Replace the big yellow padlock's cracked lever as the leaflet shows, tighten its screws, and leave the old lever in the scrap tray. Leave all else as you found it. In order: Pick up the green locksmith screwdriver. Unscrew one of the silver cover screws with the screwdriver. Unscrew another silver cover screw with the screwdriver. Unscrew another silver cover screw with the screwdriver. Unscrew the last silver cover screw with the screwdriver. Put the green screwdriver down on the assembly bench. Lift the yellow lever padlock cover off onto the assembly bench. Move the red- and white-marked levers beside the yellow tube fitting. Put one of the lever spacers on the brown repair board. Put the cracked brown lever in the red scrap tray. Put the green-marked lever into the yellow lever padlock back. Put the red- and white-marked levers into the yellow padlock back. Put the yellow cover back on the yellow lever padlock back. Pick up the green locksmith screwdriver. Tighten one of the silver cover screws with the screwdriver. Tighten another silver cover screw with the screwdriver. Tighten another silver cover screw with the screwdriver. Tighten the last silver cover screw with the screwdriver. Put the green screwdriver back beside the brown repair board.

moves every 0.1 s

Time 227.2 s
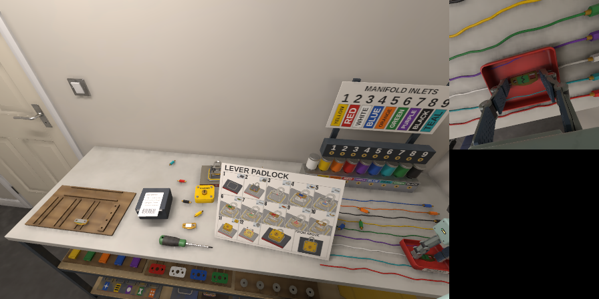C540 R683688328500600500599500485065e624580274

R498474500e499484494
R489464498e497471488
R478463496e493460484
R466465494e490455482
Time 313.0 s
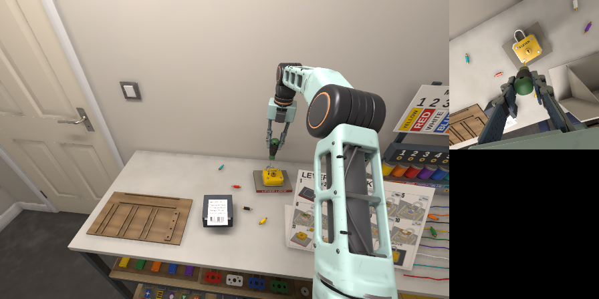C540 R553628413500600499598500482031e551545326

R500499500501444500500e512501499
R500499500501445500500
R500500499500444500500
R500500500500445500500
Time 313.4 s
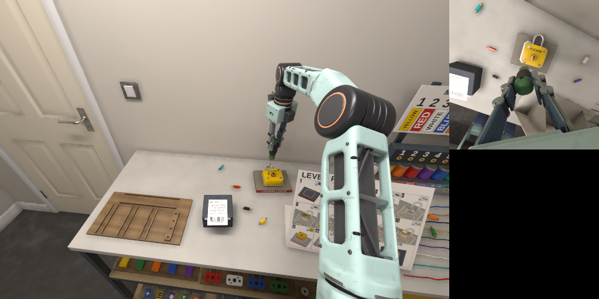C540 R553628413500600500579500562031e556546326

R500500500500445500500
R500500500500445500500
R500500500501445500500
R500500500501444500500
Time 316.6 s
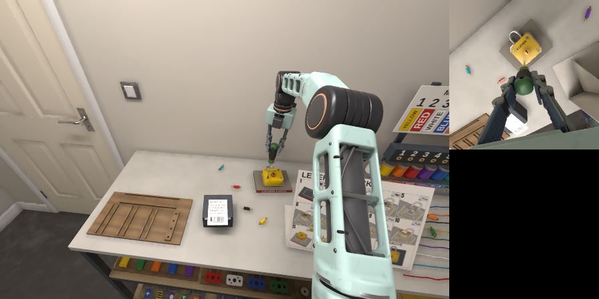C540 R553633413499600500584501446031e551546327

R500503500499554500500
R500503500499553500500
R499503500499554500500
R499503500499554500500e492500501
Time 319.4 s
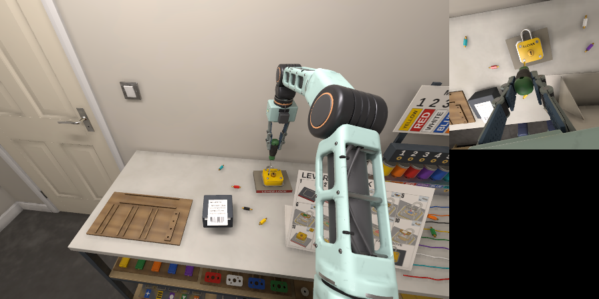C540 R553628413500600499599500510031e552545326

R500499499501445500500
R500499500500445500500
R500500500500446500500
R500501500500446500500
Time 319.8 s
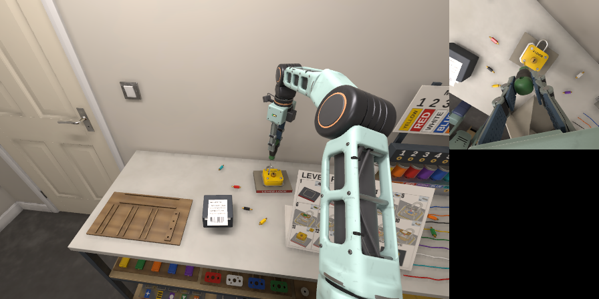C540 R553628413500600500560500580031e556546326

R500500499500445500500
R500500500500444500500
R500500500501445500500e511504500
R500500500501448500500
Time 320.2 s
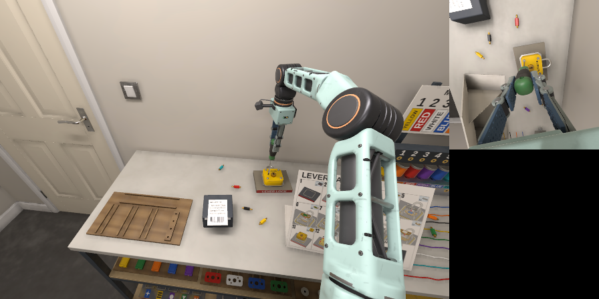C540 R553628413500600500481500598031e560547326

R500499500500469500500
R499500500500489500500
hold
hold
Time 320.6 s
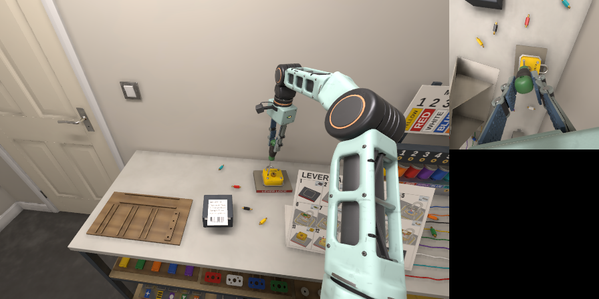C540 R553628413500600500463500593031e561548326

R501504500500493500500
R502510500500486500500
R501511500500490500500
R500509500500500500500
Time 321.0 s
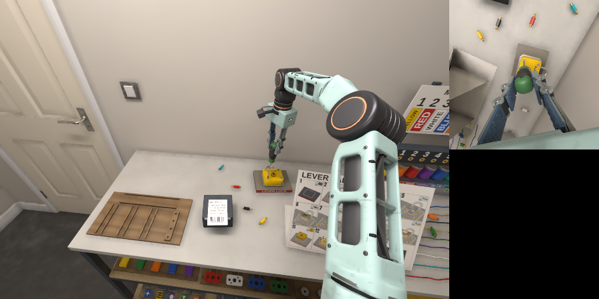C540 R553632413500600500451500587031e562549326

R499504500500522500500
R500502500500543500500
R500501500500552500500
R500501500500553500500
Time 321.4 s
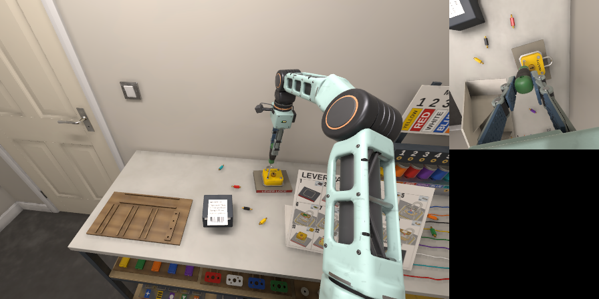C540 R553632413500600500512500599031e560548326

R499501501500554500500
R500501501500553500500
R500501501500554500500
R500501501500555500500e495498500
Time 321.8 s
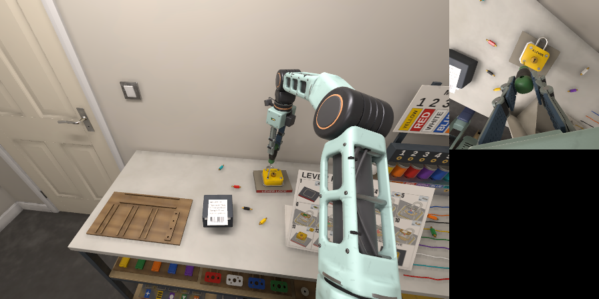C540 R553632413500600499581500559031e556547327

R500501501500553500500
R500501500500553500500
R500501500500554500500
R500501500500554499500
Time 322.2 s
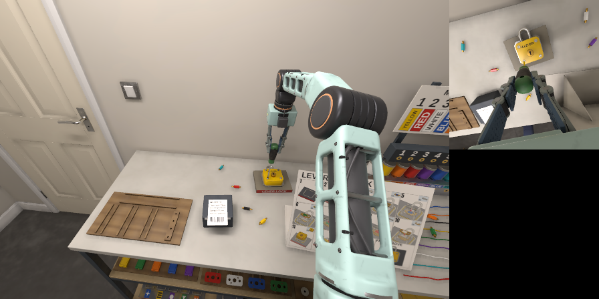C540 R553632413499600500598501482031e553546327

R500501501500553499500
R500501501500553500500
R500501501500554500500
R500501500500553499500
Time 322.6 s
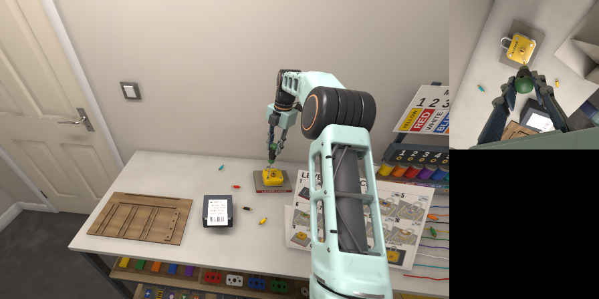C540 R553633413499600500555500417031e548546327

R500501500500554499500
R501501500500554500500
R501501501500554500500
R500501501499553499500
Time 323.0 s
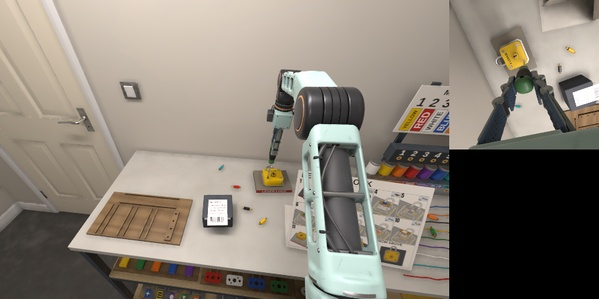C540 R553633413499600500477500403031e544545327

R499501501499553499500
R500500500500549499500
R500499500500527499500
R500496500500504499500
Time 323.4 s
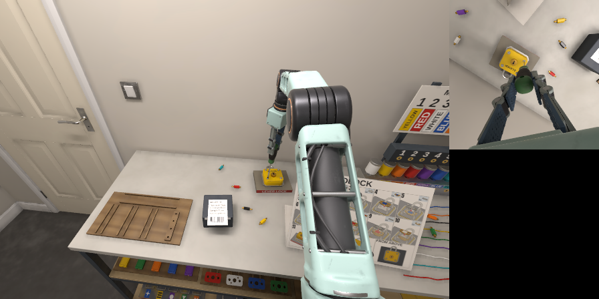C540 R553632413500600500430500428031e540545327

R500487500500495499500
R501480500500492500500
R500485500500474500500
R500496500500455500500
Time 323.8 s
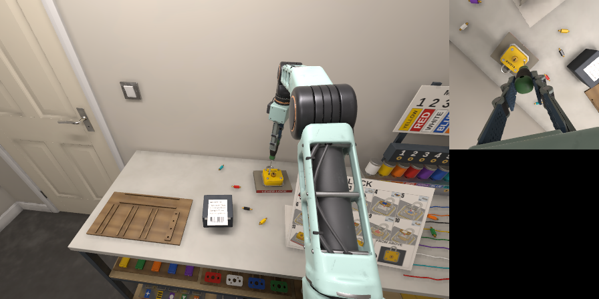C540 R553627413500600500455500411031e541544326

R500500500500447500500
R500499500500446500500
R500499500500446500500e513500499
R500500500500445500500
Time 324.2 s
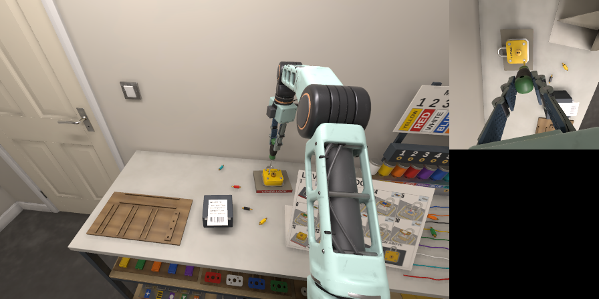C540 R553627413500600500535500406031e546544326

R500500500500445501500
R500500500500446501500
R500500500500445500500
R500500499500444500500
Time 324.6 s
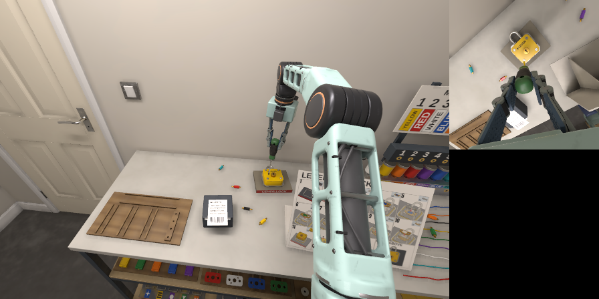C540 R553627413500600499593500464031e550545326

R500500499500445500500
R500500499501446500500
R500500500501444500500
R500499500500445500500
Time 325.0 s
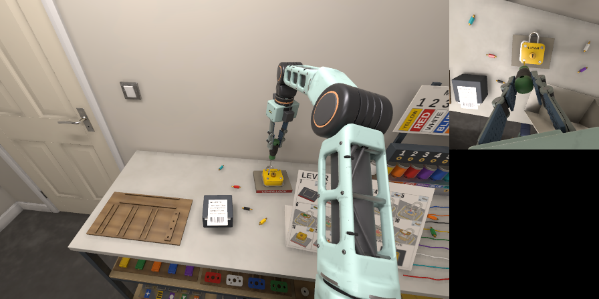C540 R553627413500600500594500535031e553545326

R500500500500445500500
R500500500500445500500
R500500500501445500500
R500500500501445500500
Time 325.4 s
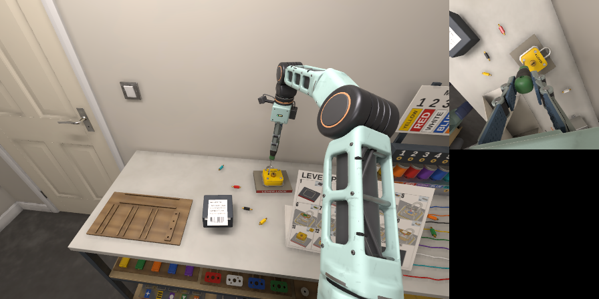C540 R553627413500600500527500596031e557546326

R500500500500445500500
R500499500500445500500e510506501
R500499500500444500500
R500500500501449500500
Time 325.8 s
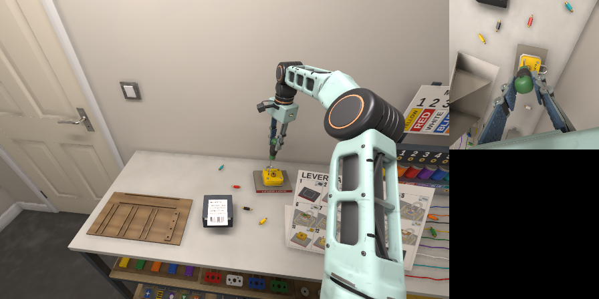C540 R553627413500600500447500585031e561548326

R499500500501468500500
R500500500500489500500
hold
hold
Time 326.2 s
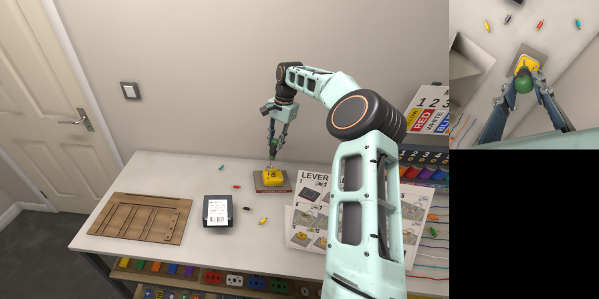C540 R553627413500600500432500574031e562548326

R500508500500492500500
R499516500500486500500
R499516500500490500500
R499510500500500500500
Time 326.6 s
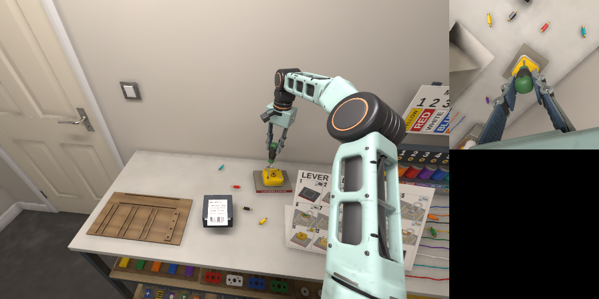C540 R553632413500600500423500564031e563550326

R500505500500521500500
R500502500500542500500
R500502500500552500500
R499502500500553500500
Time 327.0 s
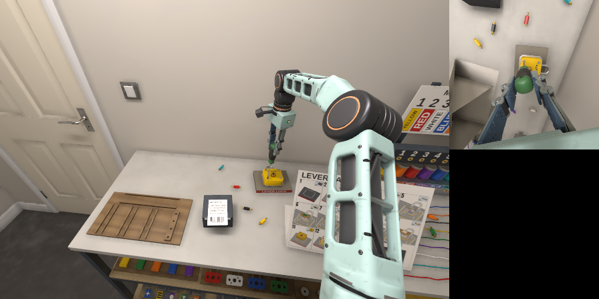C540 R553633413500600500475500597031e561549327

R499502500500553500500
R499502501500553500500
R500502501500554501500e495499501
R500502501500553501500
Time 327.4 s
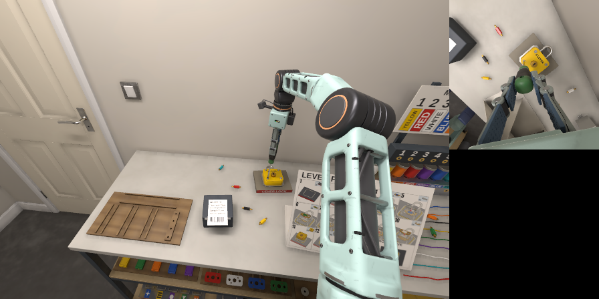C540 R553633413500600500552500585031e557548327

R500502500500553500500
R499502500500552500500
R500501501500553500500
R500501501500553500500
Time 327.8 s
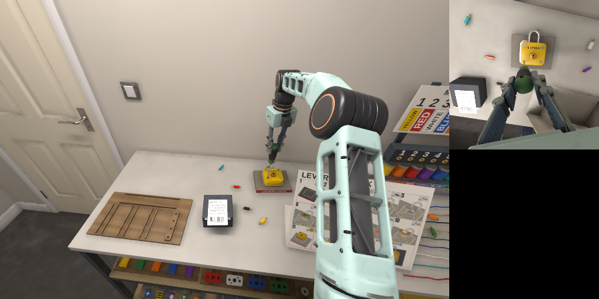C540 R553633413500600499597500523031e553546327

R500501501500553500500
R500501500500553500500
R500501501500553500500
R499501501500553500500
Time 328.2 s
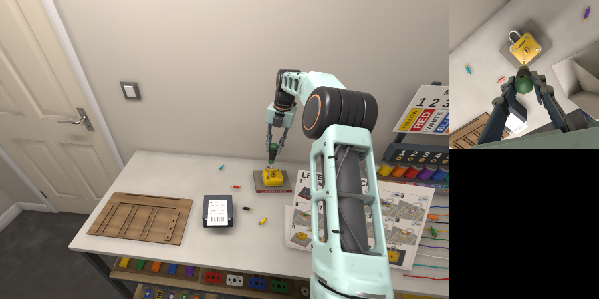C540 R553633413499600499584500446031e549546327

R499501501500553500500
R500501500500553500500
R500501500500553500500
R500501500500553500500
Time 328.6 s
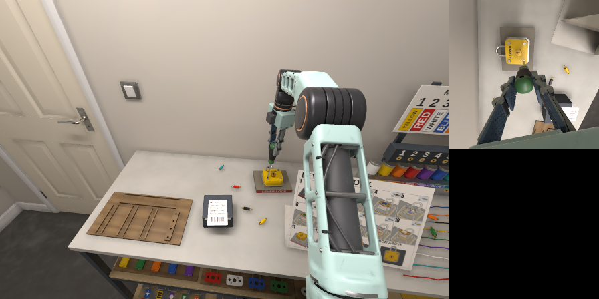C540 R553633413499600500520500402031e545545327

R500501501500553499500e493499500
R500501501500553500500
R500501501500552500500
R500501500500553500500
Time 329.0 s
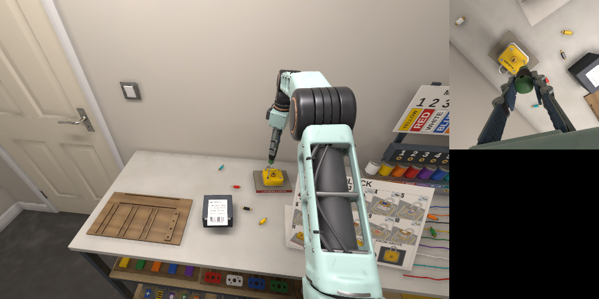C540 R553633413499600500444500417031e542545327

R499501500500552500500
R500501500500549500500
R500500501
R500497501500503500500
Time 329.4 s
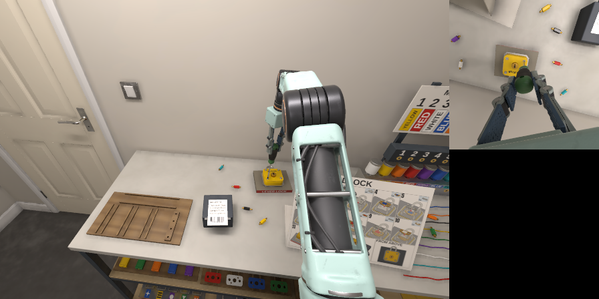C540 R553633413500600500410500457031e538545328

R500488500500495500500
R500479500500493500500
R500484500500477500500
R500496500500459500500
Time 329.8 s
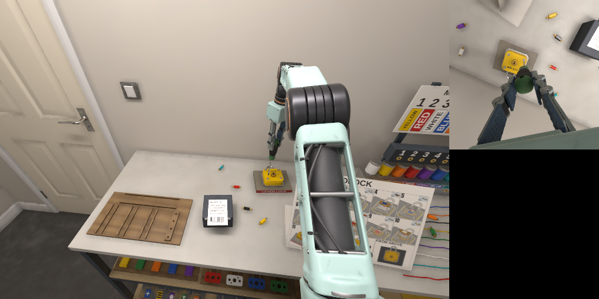C540 R553627413500600500425500434031e539544327

R501501500500451500500
R500500500501451500500
R500499500501451500500
R500499500500450500500
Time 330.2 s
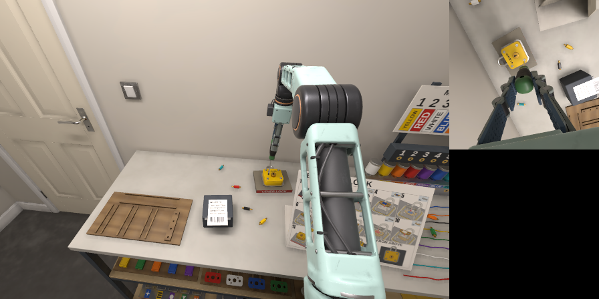C540 R553627413500600500480500402031e543544326

R500500500500450500500
R500500500500450500500
R500500500500450500500
R500500500500450500500
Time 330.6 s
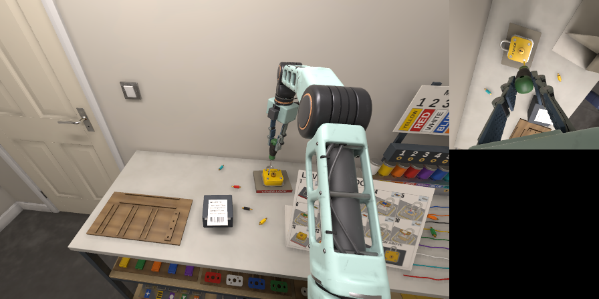C540 R553627413500600500560500420031e546544326

R500500500500450500500
R500500499501449500500
R500500499501450500500
R500499500500451500500
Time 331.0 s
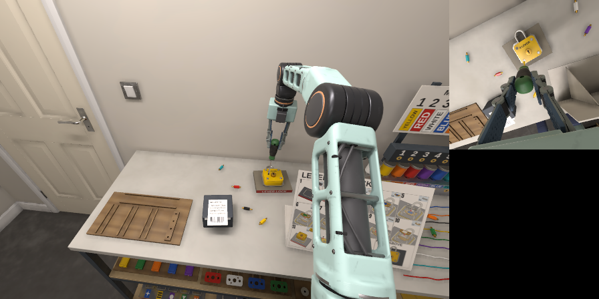C540 R553627413500600500597500474031e549544326

R500499500500450500500
R500500500500454500500
R500500500500471500500
hold
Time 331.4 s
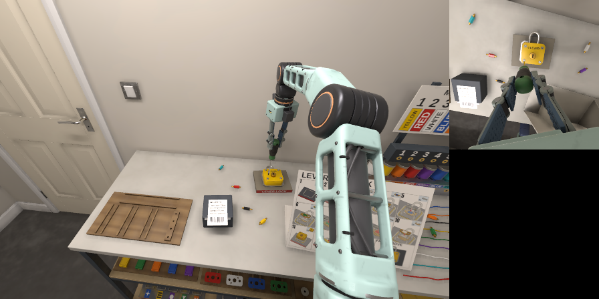C540 R553627413500600500593500537031e552545326

R500500500500499500500
hold
R499501500500498500500
R500508499500492500500
R501514499500487500500
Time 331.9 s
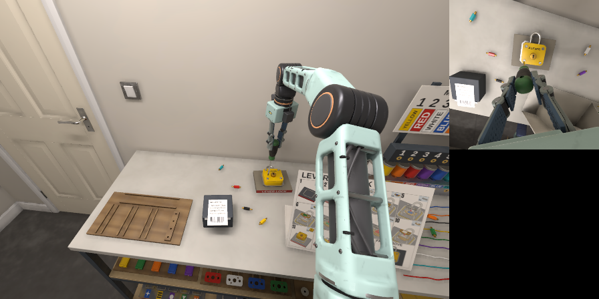C540 R553629413500600499591500542031e553545326

R501513500500491500500
R500510500500500500500
R499505500500520500500e500501500
R500502500500539500500
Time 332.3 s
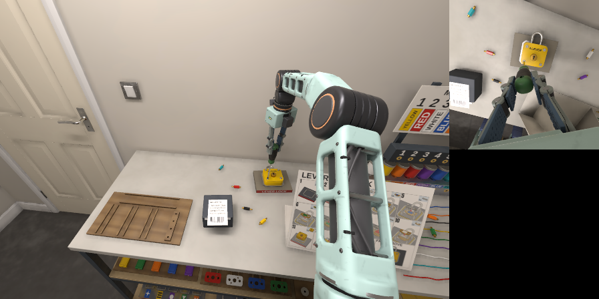C540 R553633413500600500592500538031e553546327

R500501500500548500500
R500501500500549500500
R500501500500549500500
R500501501500545500500
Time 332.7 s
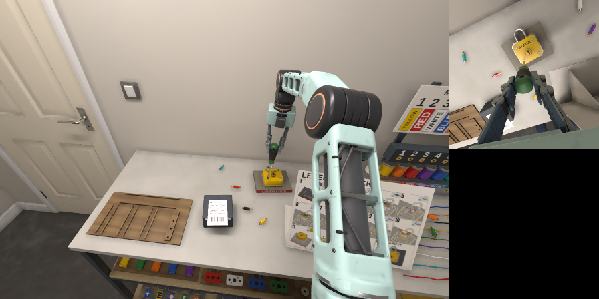C540 R553633413499600500594501467031e550545327

R500501501500529499500
R500501501500510499500
hold
hold
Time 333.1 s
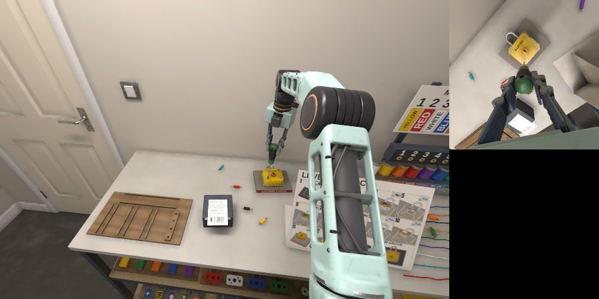C540 R553633413500600500583500444031e548545327

R501501500500507500500
R500502500500517500500
R500502500500527499500
R500502500500534499500
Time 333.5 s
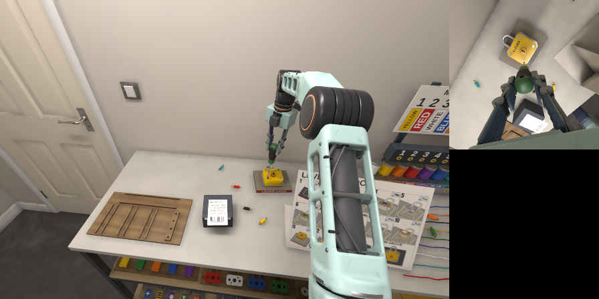C540 R553633413499600500567500426031e547545327

R500502501500538499500
R500502501500539500500
R500502500499539500500
R500502500499537499500
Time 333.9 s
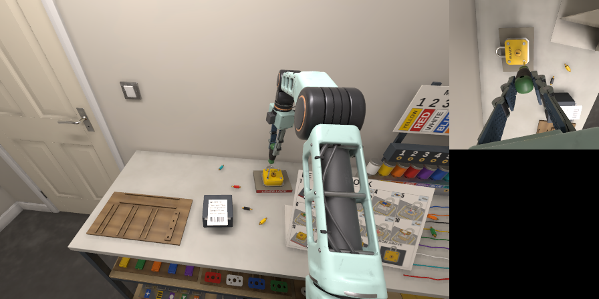C540 R553633413499600500518500402031e544545327

R500502500500524499500
R500502500500510499500
hold
hold
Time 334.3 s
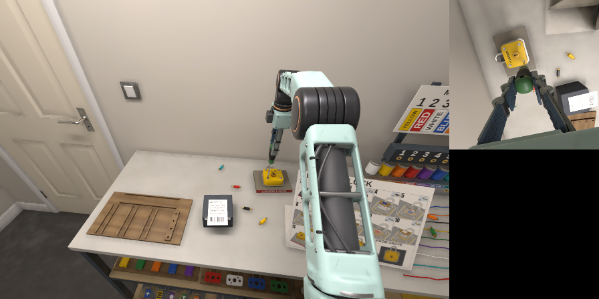C540 R553633413500600500498500400031e543545327

R501501500500497500500
R501500500500492500500
R501498500500490500500
R500494500500491499500
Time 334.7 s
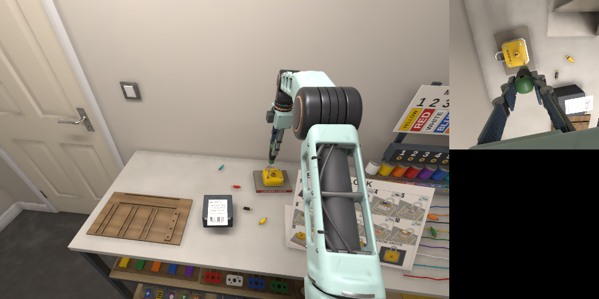C540 R553633413499600500507500400031e544545327

R500485500500493499500
R499479501500494499500
R499484507500490500500
R499495514501484500500
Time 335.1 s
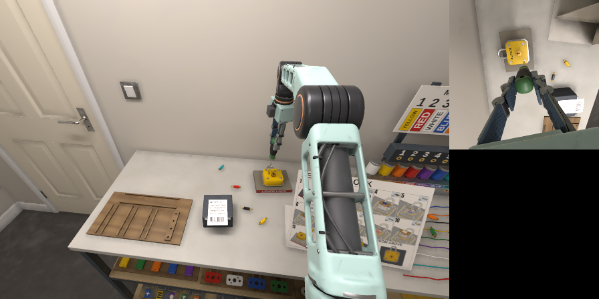C540 R553626414500600500519500402031e544545327

R500501518502481500500
R500500519502481500500
R500499518502481499500
R500500517502479499500
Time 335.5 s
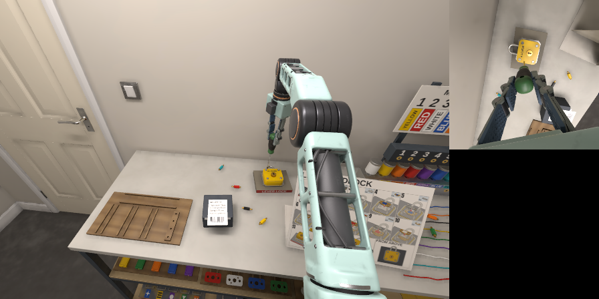C540 R553626422500600502546502411031e545554332

R499500510501467499500
R500500503501455498500
R500499500501449498500
R500499500500447498500
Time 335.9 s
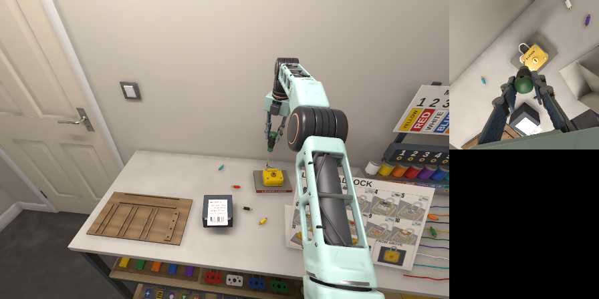C540 R553626424501600504584501446031e546558334

R500500500500448498500
R500501500500448498500
R500499499500448498500
R500499500500447498500
